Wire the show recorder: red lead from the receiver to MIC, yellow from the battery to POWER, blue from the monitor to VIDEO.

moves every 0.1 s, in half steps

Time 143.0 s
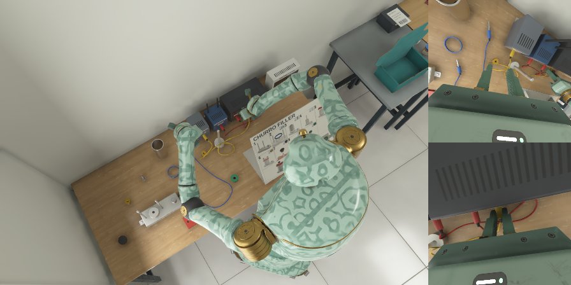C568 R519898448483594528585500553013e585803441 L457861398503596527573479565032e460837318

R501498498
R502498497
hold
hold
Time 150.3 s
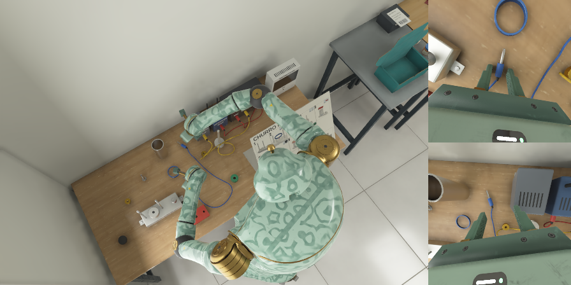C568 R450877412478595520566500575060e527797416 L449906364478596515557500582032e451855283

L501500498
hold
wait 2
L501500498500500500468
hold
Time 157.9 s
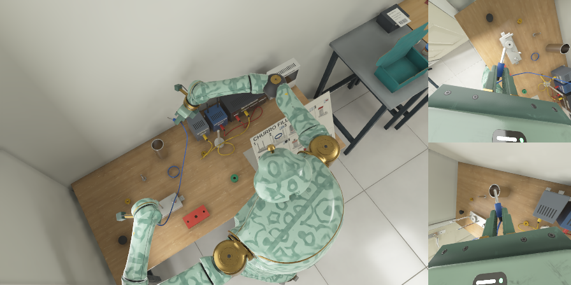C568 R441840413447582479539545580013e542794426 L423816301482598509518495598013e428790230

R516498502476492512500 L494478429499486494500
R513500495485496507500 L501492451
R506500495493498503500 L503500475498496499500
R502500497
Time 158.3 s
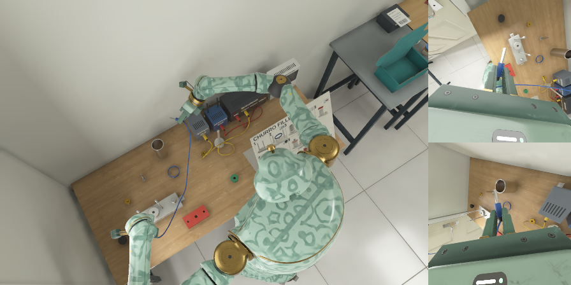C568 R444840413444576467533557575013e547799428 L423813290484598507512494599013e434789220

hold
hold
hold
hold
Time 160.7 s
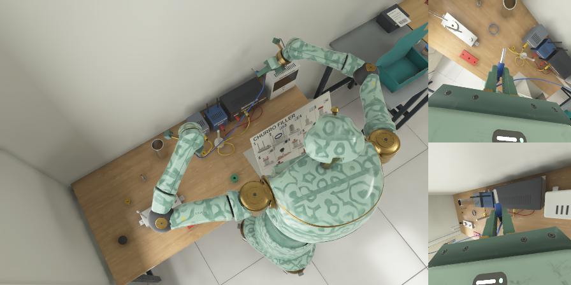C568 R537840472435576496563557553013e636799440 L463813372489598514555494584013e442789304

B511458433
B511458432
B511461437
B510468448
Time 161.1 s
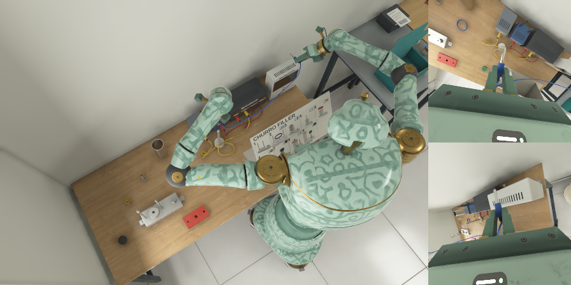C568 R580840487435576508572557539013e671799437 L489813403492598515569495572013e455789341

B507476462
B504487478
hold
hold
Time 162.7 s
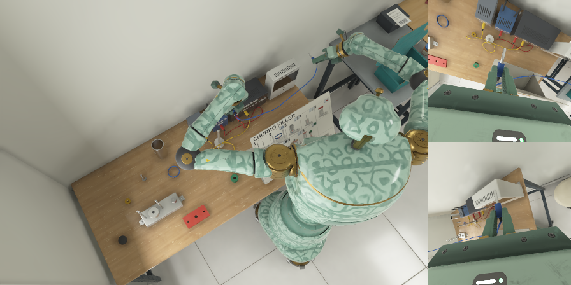C568 R596847487434574514572558538013e687804432 L501819412499600510578495562013e461790352

R492594457506496505500 L524586478485512489500
R484594461505498504500 L522590479489510492500
R475588470503498502500 L517588483492508494500
R470576481503498502500 L514580488495506494500
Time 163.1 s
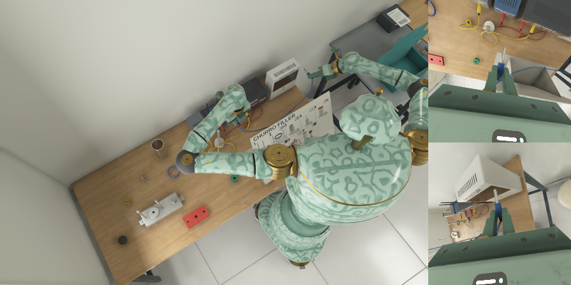C568 R593867480432571515570558542013e688816429 L506838408505600500582496557013e461792350

R471554492 L507560493498502496500
R480534498 L502538497
R490514500 L501516498
L501504498
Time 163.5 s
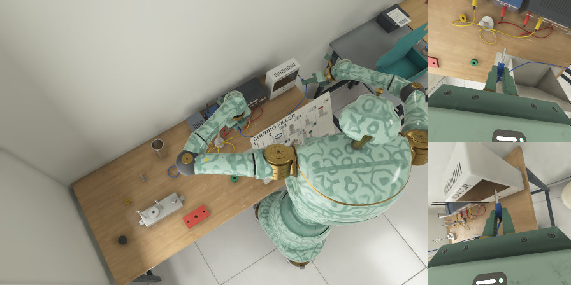C568 R589875479431571516569558543013e684821429 L507847407507600499583495556013e461793349

hold
hold
hold
hold
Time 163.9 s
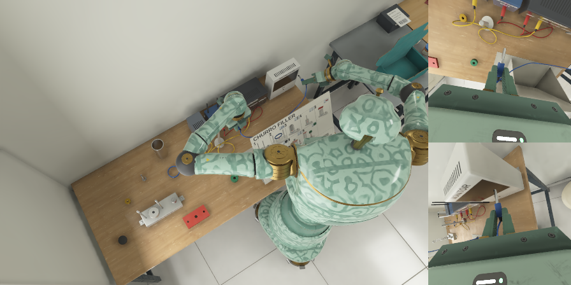C568 R589875479431571516569558543013e683821429 L507847407507600499583495556013e461793349

hold
hold
hold
R486516492e490500503
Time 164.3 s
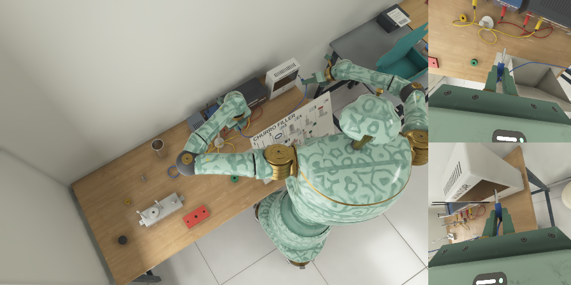C568 R589875479431571516569558543013e683821429 L507847407507600499583495556013e461793349

R471534482e478510504
R455552473
R447562467
R447566467
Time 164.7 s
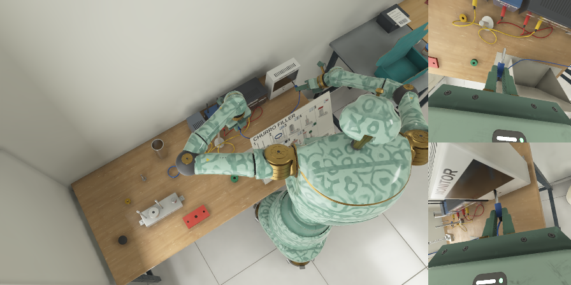C568 R580885474431571515569558543013e677825429 L507847407507600499583495556013e461793349

R454558472503502500500
R465542480
R478528486
R490514493
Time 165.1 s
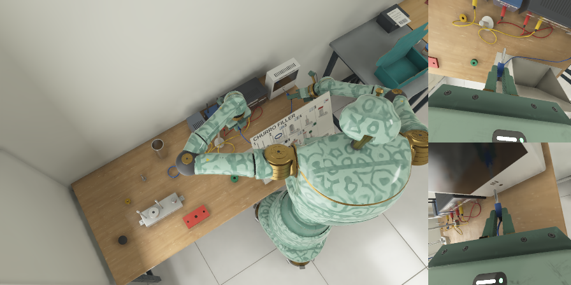C568 R573895469431571516570558543013e670831427 L507847407507600499583495556013e461793349

hold
hold
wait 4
R502498501
hold
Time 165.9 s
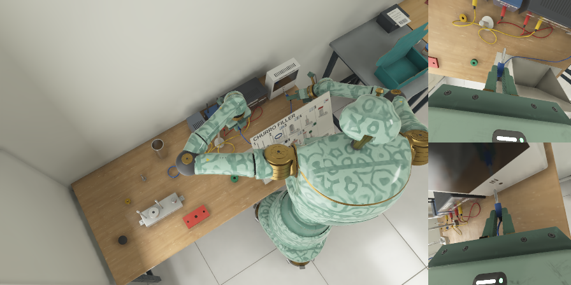C568 R572895469431571516570558543013e669831427 L507847407507600499583495556013e461793349

hold
hold
R504504501
R512510504
R514512508
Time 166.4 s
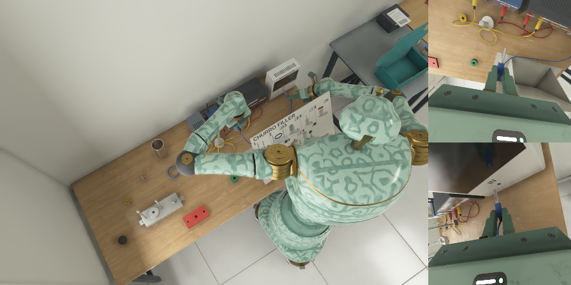C568 R573896469431571516570558543013e670832427 L507847407507600499583495556013e461793349

R507510510
R499508512
R495504511
R496500509
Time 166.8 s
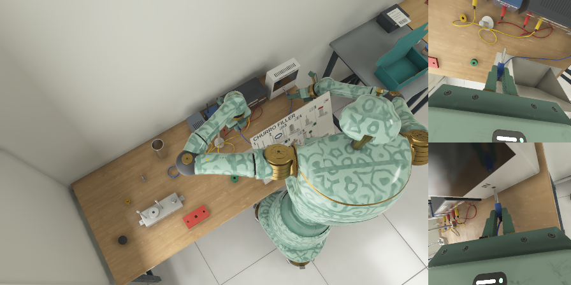C568 R574898472431571516570558543013e668833426 L507847407507600499583495556013e461793349

R496500509
R493498510
R493498510
R496498512500500500500
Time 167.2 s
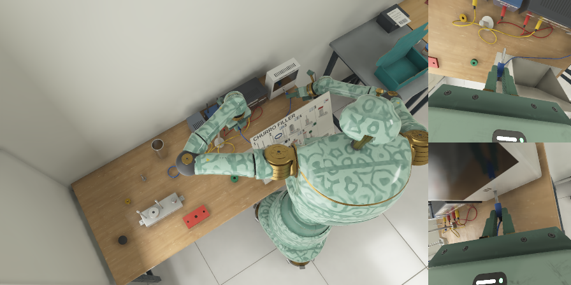C568 R573898473431571516570558543013e665833426 L507847407507600499583495556013e461793349

hold
R502500501
hold
hold
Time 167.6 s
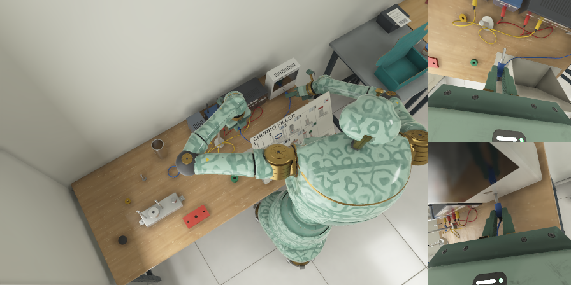C568 R572898474431571516569558543013e665833426 L507847407507600499583495556013e461793349

R500500503
R497498508
R493498513
R493498517
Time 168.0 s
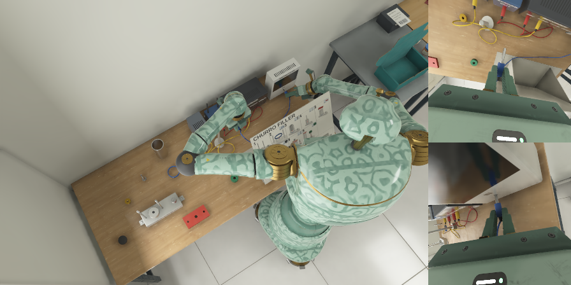C568 R572898475431571515569558543013e663833426 L507847407507600499583495556013e461793349

R490500520
R490500517
R490498520 L500500500
R487498525
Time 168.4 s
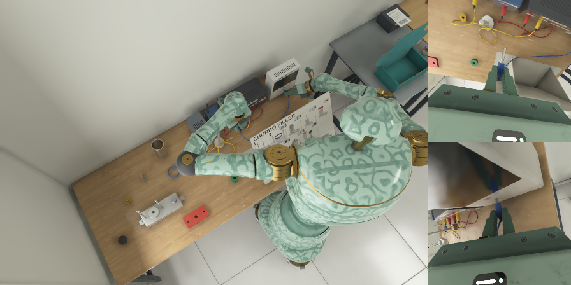C568 R571898477431571515569558543013e660834426 L508847407507600499583495556013e461793349

R486498527
R487498525502502501500
R489498522502502501500
hold
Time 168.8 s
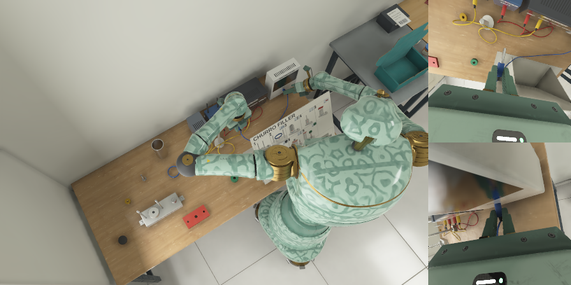C568 R569898479432572514569558543013e656834426 L508847406507600499583495556013e461793348

hold
R497498508
R504498498
R504498495
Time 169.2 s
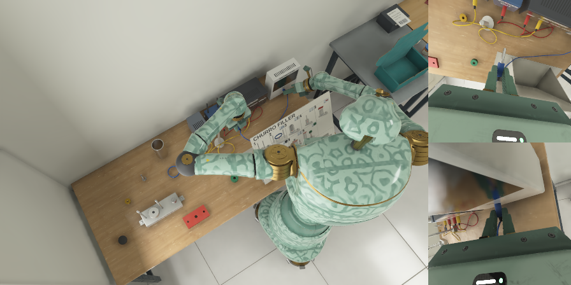C568 R569899479432571515569558543013e658834426 L507847407507600499583495556013e461793348

hold
hold
hold
hold
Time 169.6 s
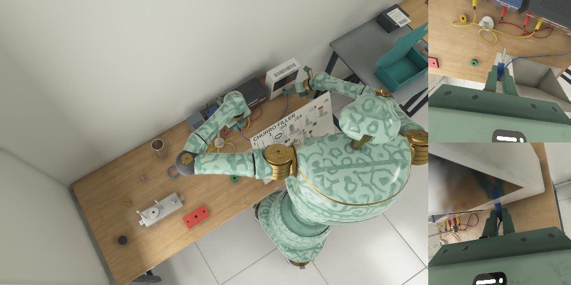C568 R569899479431571516569558543013e658834426 L507847407507600499583495556013e460793349

R501498498
hold
hold
hold
R501498498
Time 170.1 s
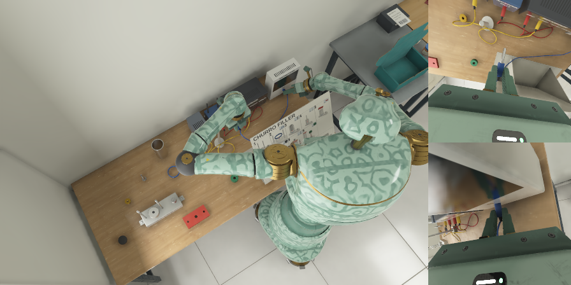C568 R569899479431571516569558543013e658834426 L507847407507600499583495556013e461793348

hold
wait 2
R501498498500500500520
hold
hold
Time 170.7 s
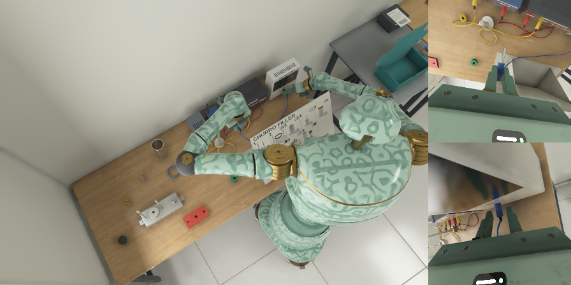C568 R569898479431571515569558543033e658834426 L507847407507600499583495556013e461793349

R500500500
R504496501 L502500501
R523476502501500498500 L507506510502502504500
R546454504501498496500 L519516526504502505500
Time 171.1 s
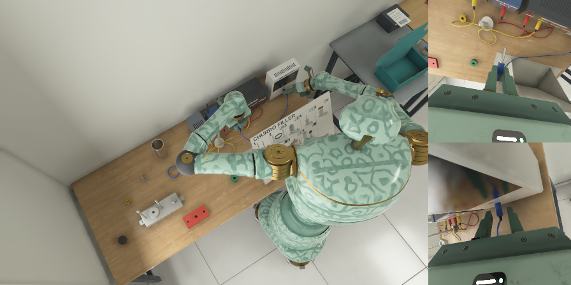C568 R571897479432571516570557543033e661833427 L508848408506600500583495556013e461793350

R572436513501498491500 L537532551504502508500
R590424518502496487500 L554548576506502509500
R598420521501496481500 L565558588507504507500
R599424520502496480500 L567560588508502506500
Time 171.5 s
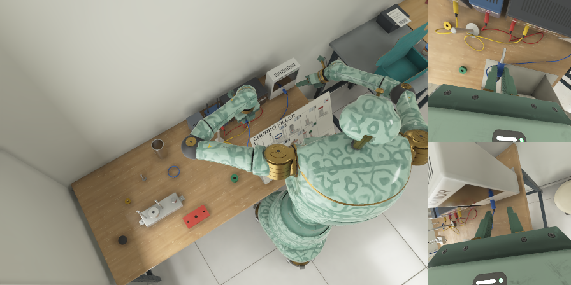C568 R588882482438577516574550545033e677822430 L517857422501600502584498554013e464803370

R599424520504494478500e560430506 L570558585508502506500
R599426520502494477500 L570558580507502507500
R594430520501496478500 L568556573506502505500
R583442518501496481500 L561552559505502504500
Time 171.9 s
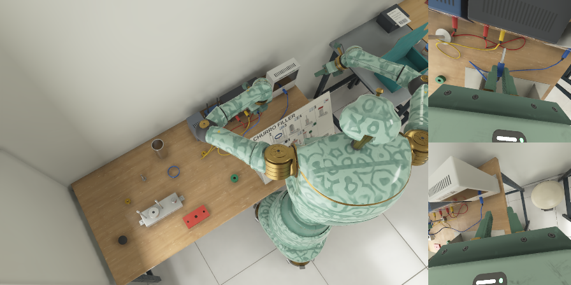C568 R608867487450585516579537549033e689809430 L531870439496600505585500553013e476814390

R559458510501498486500 L547538531
R535472506500498490500 L532524511504500501500
R516486502 L514510501
hold
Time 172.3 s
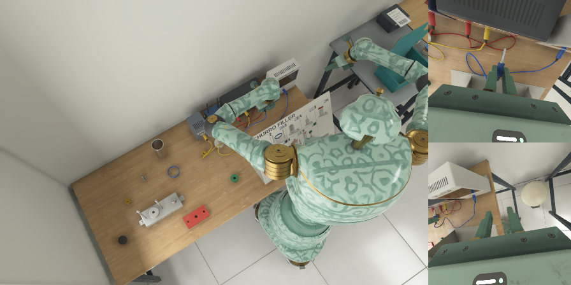C568 R617861489456589516581531550033e692804430 L539875443495600508585500553013e482818396

hold
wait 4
R498500499
hold
hold
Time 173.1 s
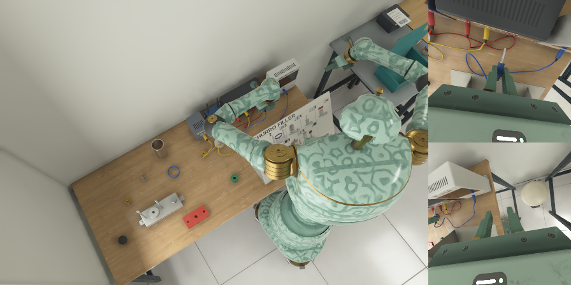C568 R617861489456589516581531550033e692804430 L539875443496600508585500553013e482818396

R500498497 L503502502
L513514509505500504500
L523532519510500507500
L540550526513502509500
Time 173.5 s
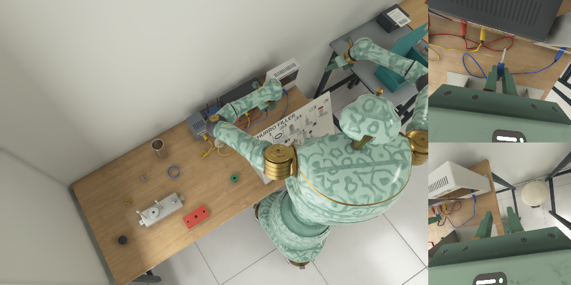C568 R617861488456589516581531550033e692804430 L541879445493599510585500553013e485821398

L551564532516500509500
L551566532516500509500
L543562529513500507500
L526548521509502504500
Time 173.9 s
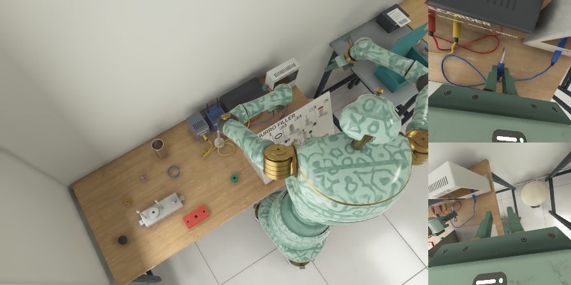C568 R617861489456589516581531550033e692804430 L551892452487597519585501553013e497830403

L511530515
L503514507504500501500
hold
hold
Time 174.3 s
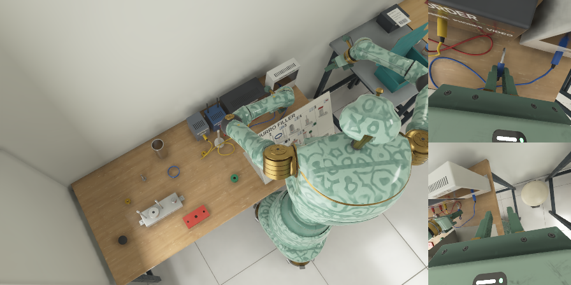C568 R617861489456589516581531550033e692804430 L552896454486596522585500553013e499832403

hold
hold
L494502501
L483508500
L477510501
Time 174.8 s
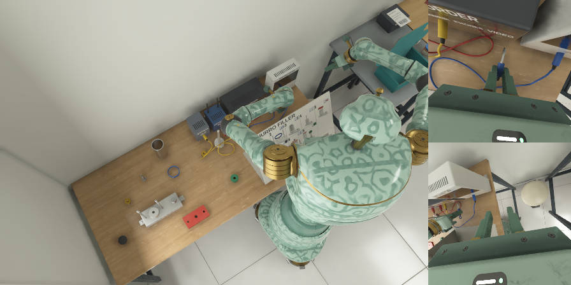C568 R617861489456589516581531550033e692804430 L551897454486596522585500553013e498832402

L479508502
L487504505
L490500507
L491498509
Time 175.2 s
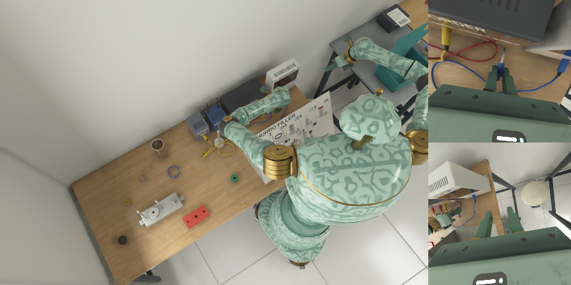C568 R617861489456589516581531550033e692804430 L548898455486597522585500553013e497832401

L493498510
L493500510
L493500510
L495500506
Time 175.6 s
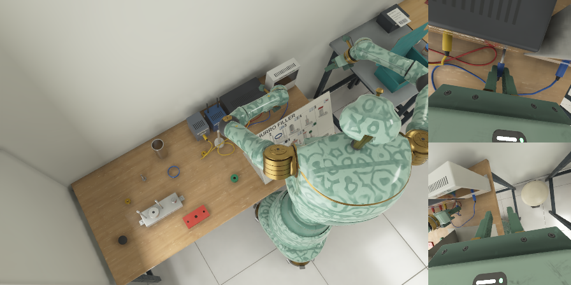C568 R617861488456589516581531550033e692804430 L546898457486597522585500553013e497832401

hold
hold
hold
L499498502
L496498509
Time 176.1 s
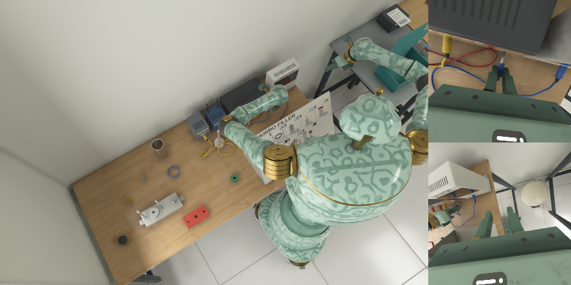C568 R617861488456589516581531550033e692804430 L546898458486596522585500553013e497832401

L492498514
L491498516
L490500517
L489500519
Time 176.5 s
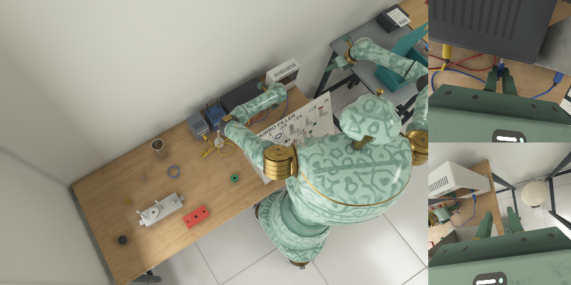C568 R617861488456589516581531550033e692804430 L544898460486597522585500553013e497831402

L489498519500500500500
L485498524
L482500529
L480498535
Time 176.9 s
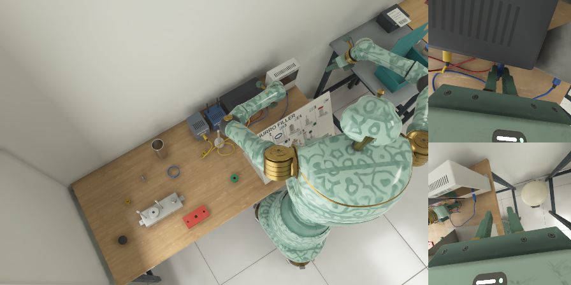C568 R617861488456588516581531550033e692804430 L543898462487597520585501552013e498831402

L484498526
hold
hold
L489498519
